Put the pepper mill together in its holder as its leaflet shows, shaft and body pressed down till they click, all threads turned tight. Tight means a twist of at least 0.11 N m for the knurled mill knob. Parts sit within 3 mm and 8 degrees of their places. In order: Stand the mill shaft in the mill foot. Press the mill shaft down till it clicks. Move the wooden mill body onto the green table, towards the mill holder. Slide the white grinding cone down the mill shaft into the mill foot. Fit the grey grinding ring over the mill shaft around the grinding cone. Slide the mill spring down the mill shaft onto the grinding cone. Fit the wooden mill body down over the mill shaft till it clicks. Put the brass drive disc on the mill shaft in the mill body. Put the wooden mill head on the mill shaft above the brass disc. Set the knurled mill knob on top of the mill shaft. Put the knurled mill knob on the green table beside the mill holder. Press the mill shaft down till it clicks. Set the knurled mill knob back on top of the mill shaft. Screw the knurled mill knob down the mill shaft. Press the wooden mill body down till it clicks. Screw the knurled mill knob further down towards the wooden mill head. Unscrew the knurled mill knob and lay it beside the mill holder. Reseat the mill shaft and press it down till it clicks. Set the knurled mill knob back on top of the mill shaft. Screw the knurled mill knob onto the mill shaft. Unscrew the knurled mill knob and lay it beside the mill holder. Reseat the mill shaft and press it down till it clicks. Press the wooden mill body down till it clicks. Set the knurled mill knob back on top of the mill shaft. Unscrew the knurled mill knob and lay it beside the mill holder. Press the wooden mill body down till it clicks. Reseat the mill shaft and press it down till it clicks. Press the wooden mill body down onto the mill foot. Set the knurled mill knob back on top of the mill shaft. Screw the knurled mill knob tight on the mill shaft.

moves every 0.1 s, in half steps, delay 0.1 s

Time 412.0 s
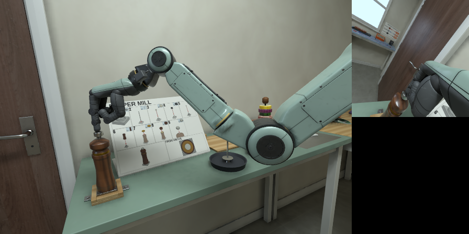C511 R441527372464593496408465519000t527553596i523559649m508553590r487548580e554539352

Ri500497499
R498518501i501493498
R498498501
R497480500i501494498
R497478500
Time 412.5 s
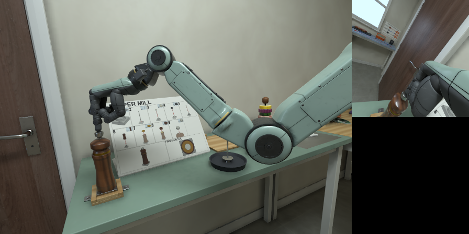C511 R441527373465594496408467519000t527552597i523555648m508553590r487548580e553538352

Ri500501500
Ri500502501
hold
hold
Ri499501500
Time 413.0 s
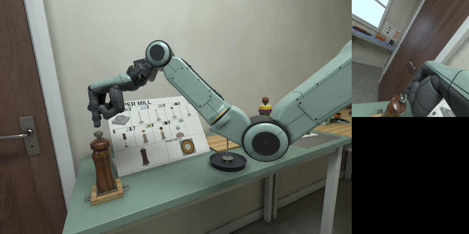C511 R441524373466594496407467519000t527552597i524556649m508553590r487548580e552537353

hold
R500490500
R500472500502498499500i500502501
R500468500503490497500
R500482500503480495500
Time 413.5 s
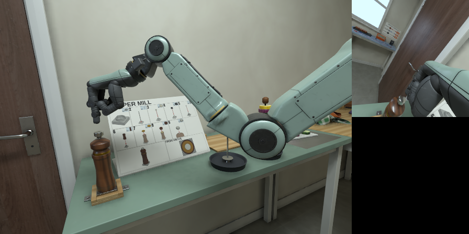C511 R441520372466594496407467517000t527552597i523557649m508553590r487548580e550535353

R498492501505474493500i500501500
R498494501505472493500
R497496500506470492500
R497496500506468492500
R499496498505468490500
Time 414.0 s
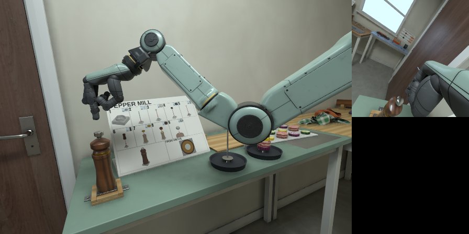C511 R441518372475597494404475487000t527552597i524556648m508553590r487548580e545526360

R499496498505470490500
R497496500505472493500
R497496500505474493500
R500496500503478495500
R500496500503482497500
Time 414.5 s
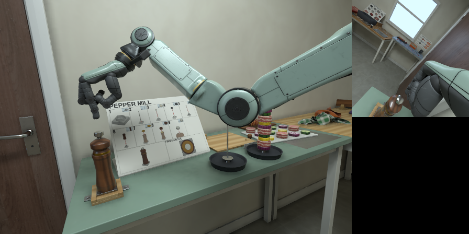C511 R441518372484598493409482463000t527552597i524556648m508553590r487548580e540518364

R500498500503486497500
R499500498502492496500
R499500498500496497500
hold
hold
